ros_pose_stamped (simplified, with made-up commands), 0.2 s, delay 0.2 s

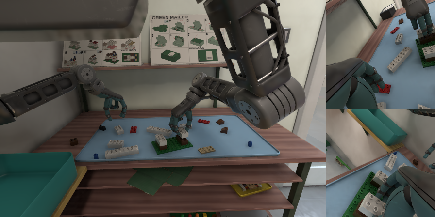R 377 -281 67, 0 0 -100, -27 96 0, 27, tips 15 24 124, 24 66 126, 6 66 126, -10 43 56. L 431 3 127, -1 0 -100, -67 74 0, 43, tips 15 -18 124, 24 -76 126, 6 -76 125, -10 -40 66. Base. Camera -257 -168 399, 94 -5 -34, -6 -100 -3
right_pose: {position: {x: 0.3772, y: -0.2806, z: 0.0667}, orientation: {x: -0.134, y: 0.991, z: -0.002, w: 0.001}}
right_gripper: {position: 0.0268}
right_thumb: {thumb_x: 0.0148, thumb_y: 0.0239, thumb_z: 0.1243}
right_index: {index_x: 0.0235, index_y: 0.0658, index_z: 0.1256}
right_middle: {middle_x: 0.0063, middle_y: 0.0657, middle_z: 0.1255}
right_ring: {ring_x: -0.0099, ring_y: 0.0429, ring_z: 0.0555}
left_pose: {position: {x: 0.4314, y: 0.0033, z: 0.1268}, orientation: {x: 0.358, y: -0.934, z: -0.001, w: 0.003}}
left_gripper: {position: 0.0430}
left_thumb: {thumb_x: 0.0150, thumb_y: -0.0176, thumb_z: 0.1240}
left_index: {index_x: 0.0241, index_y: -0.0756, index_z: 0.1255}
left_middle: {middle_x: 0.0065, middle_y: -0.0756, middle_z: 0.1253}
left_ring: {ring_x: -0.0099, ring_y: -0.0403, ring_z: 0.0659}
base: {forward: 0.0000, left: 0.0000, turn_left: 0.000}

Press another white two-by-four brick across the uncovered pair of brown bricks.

right_pose: {position: {x: 0.3772, y: -0.2809, z: 0.0624}, orientation: {x: -0.138, y: 0.990, z: -0.002, w: 0.002}}
right_gripper: {position: 0.0119}
right_thumb: {thumb_x: 0.0159, thumb_y: 0.0388, thumb_z: 0.1211}
right_index: {index_x: 0.0226, index_y: 0.0587, index_z: 0.1236}
right_middle: {middle_x: 0.0060, middle_y: 0.0584, middle_z: 0.1231}
right_ring: {ring_x: -0.0099, ring_y: 0.0430, ring_z: 0.0554}
left_pose: {position: {x: 0.4316, y: 0.0032, z: 0.1268}, orientation: {x: 0.358, y: -0.934, z: 0.000, w: 0.003}}
left_gripper: {position: 0.0433}
left_thumb: {thumb_x: 0.0150, thumb_y: -0.0177, thumb_z: 0.1240}
left_index: {index_x: 0.0241, index_y: -0.0763, index_z: 0.1255}
left_middle: {middle_x: 0.0065, middle_y: -0.0756, middle_z: 0.1254}
left_ring: {ring_x: -0.0099, ring_y: -0.0401, ring_z: 0.0658}
base: {forward: -0.0001, left: 0.0000, turn_left: 0.000}
